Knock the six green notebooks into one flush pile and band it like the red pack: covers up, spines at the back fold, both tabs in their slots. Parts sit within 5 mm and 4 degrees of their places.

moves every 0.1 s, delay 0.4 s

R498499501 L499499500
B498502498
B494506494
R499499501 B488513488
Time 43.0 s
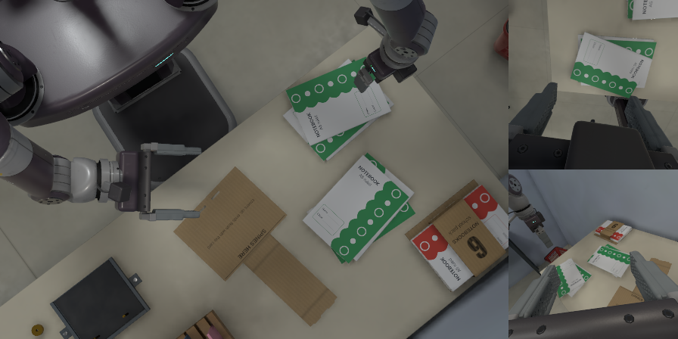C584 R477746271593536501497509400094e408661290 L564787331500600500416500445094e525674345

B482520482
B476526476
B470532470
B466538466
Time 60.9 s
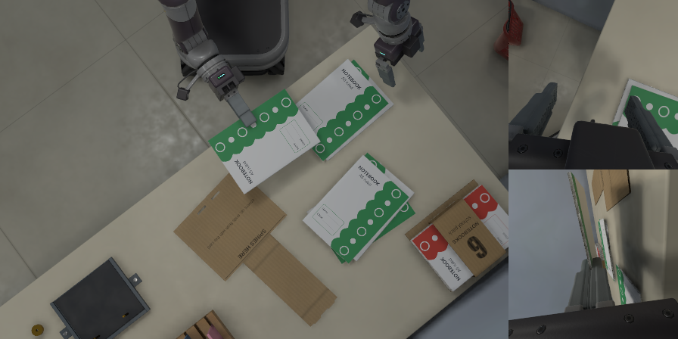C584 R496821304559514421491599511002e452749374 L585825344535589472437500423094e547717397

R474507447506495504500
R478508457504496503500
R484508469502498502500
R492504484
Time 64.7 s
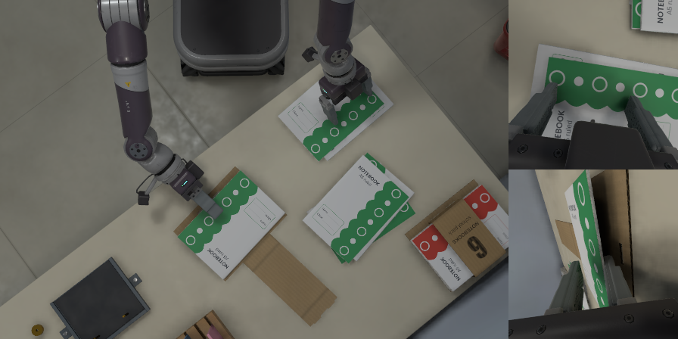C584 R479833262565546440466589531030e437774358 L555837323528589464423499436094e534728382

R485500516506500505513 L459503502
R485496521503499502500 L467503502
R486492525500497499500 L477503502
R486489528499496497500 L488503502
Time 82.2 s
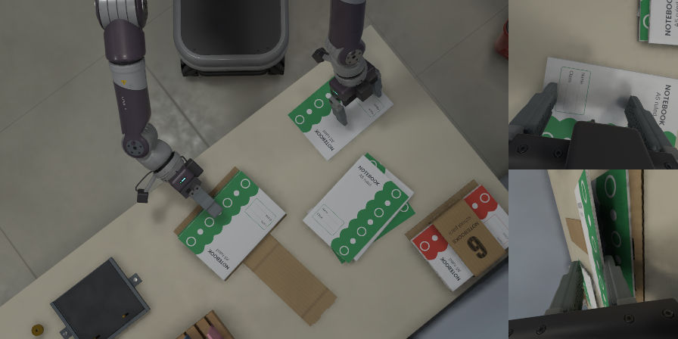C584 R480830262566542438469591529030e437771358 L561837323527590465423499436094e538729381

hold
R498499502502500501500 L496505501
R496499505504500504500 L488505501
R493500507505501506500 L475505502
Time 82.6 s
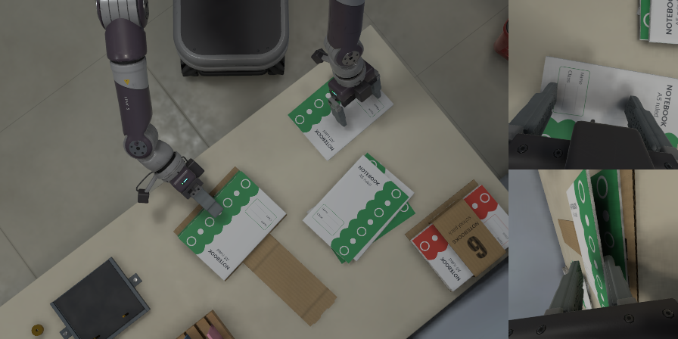C584 R479831263565545439467589531030e438771358 L561838323528589464423499436094e538729381

R491501509507500508500 L462505502
R488500511507500508500 L454505502
R485500514506500507500 L451505502
R484497520504500504508 L451505503500501500500
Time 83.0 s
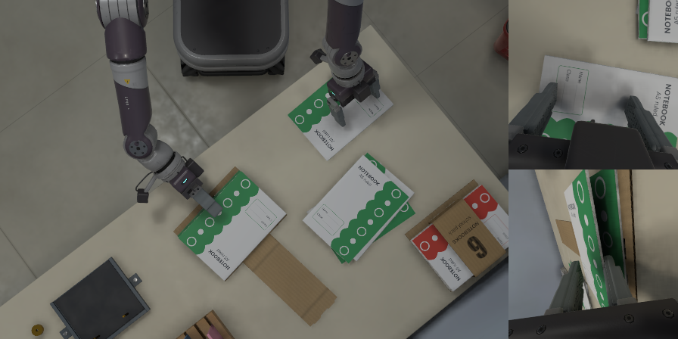C584 R478831264563549440464587534030e438768358 L558837322528589464423499436094e535728381

R485494528501500500500 L452505503
R486491535498501497500 L458505503
R486490539497501497500 L469505502
R489492541496501496500e491470515 L481505502e492504498
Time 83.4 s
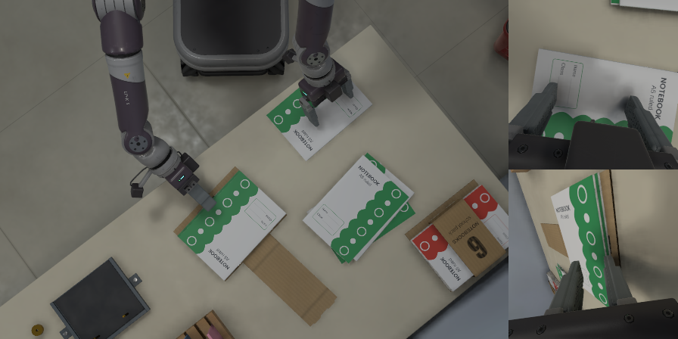C584 R473832268557561445456580541030e436760360 L540838323528589464423499436094e523728381

R494494542495501495500 Le496504497
R502497541494501495500 L498502502501500501500
R511501540494501494500 L499496502
R517504539493501493500 L506486498
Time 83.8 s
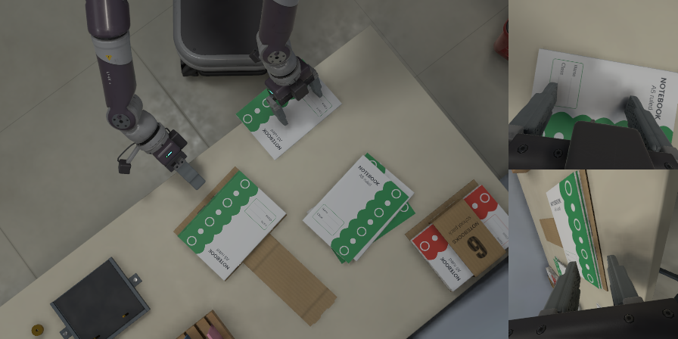C584 R467828283558557442459582540038e432746367 L525838323529589464423499437094e515729381

R520505537493502493500 L518473492
R522505537493502494500 L532470487500499500500
R523506536493502494500 L544476481498497498500
R523507535492502493500 L551486477496496496500
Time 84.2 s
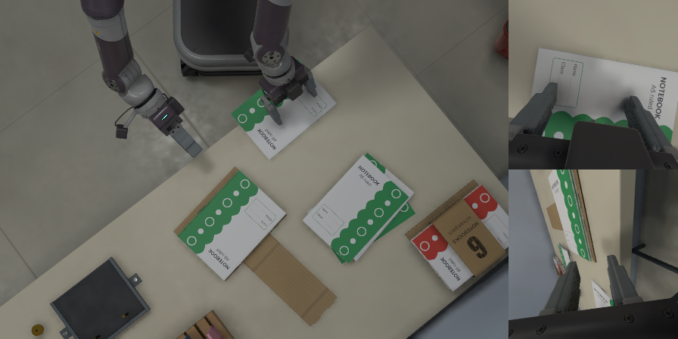C584 R469829300561547437467588534038e433741372 L523837323528589464423499437094e516727382

R523507535492502493500 L554493475495495495500
R522507536493502493500 L555496474495495494500
R522507537493502493500 L556497474494494494500
R522507536492502493500 L555498475494494494500
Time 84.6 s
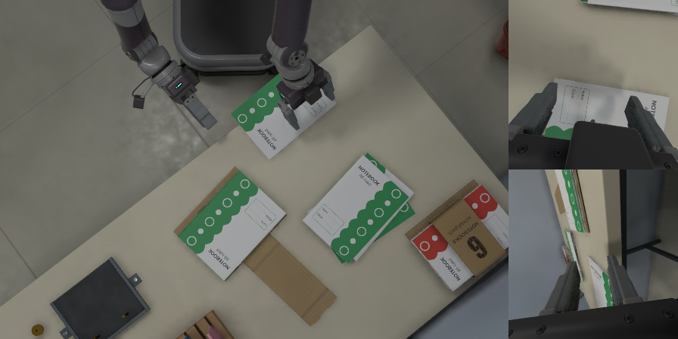C584 R478831315563535430476594525038e440746373 L538826316530588463424499435094e525724383

R522507536492502493500 L556497475494494494500
R523507531492502493500 L549497477495495494500
R525508525492502492500e541534510 L538498482496496495500
R522507513492502493500 L524498489497498496500
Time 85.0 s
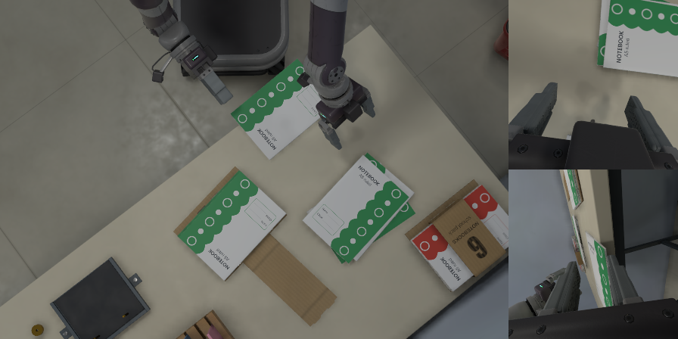C584 R486834328563523426484597517038e448752374 L558825306538584461429500430094e532729379

R517506498493502494500 L510498495498499498500
R510503492496501496500
R504501495
hold
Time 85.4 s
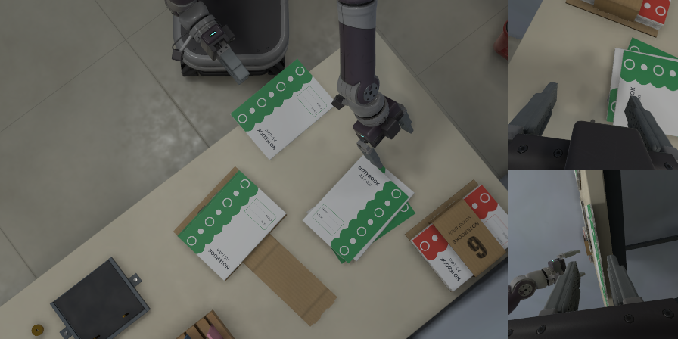C584 R497838341562507422496600505038e467768379 L580824297547578459434500425094e541737374

hold
R499499501
hold
hold
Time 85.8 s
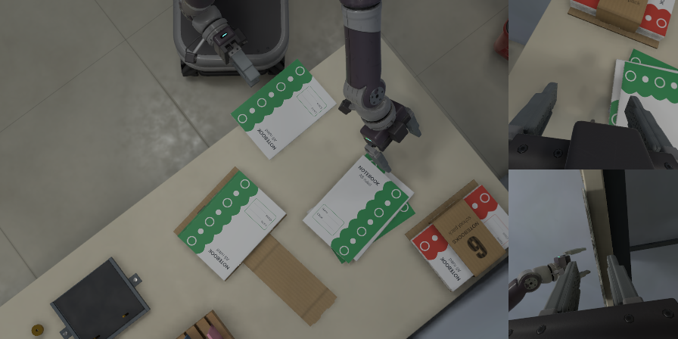C584 R501839339561500421500600500038e470771379 L582824296548577458435500424094e541738373

R498500500
L499498501
hold
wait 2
R506499498500498500500
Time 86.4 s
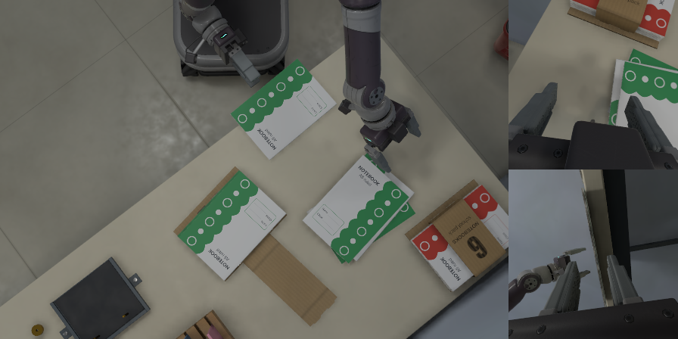C584 R501839339561500421500600500038e469771379 L582824296548577458435500424094e541738373

R513499494500497500500
R516499490500497500500
R515499488500498500500
R512499488
R508499491
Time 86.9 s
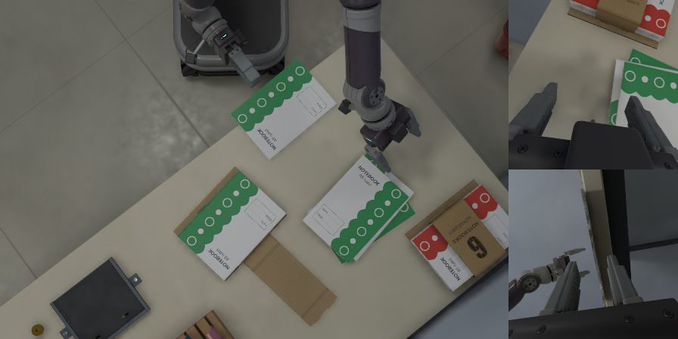C584 R503839338562500422500600500038e470771379 L582824296548577458435500424094e541738373

R504499496
hold
R499499501
hold
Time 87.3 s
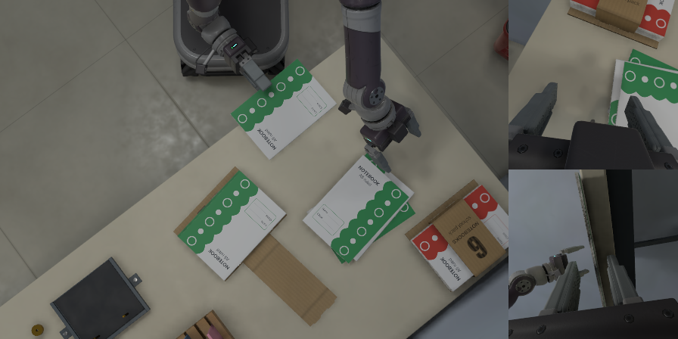C584 R509839332564500423500600500038e471771378 L582824296548577458435500424094e541738373

R499499501500500500462
hold
hold
hold
hold
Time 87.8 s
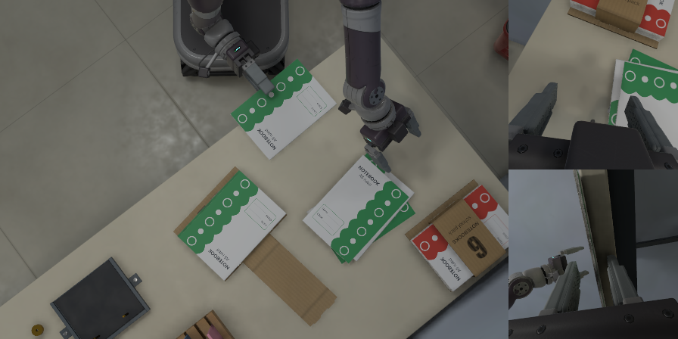C584 R510839332564500423500600500038e471771378 L582824296548577458435500424094e541738373

hold
R498491502
R496482502
R491472494500499501500
R487465482502499502500
